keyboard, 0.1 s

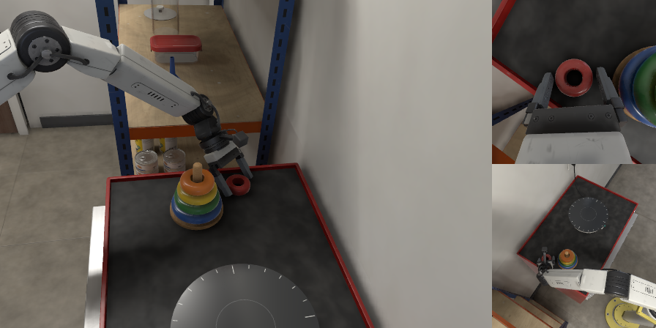R 41 652 681, 54 73 -42, -61 -1 -80, 68. Camera 670, 6 66 75, 100 -9 0

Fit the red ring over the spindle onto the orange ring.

> x22
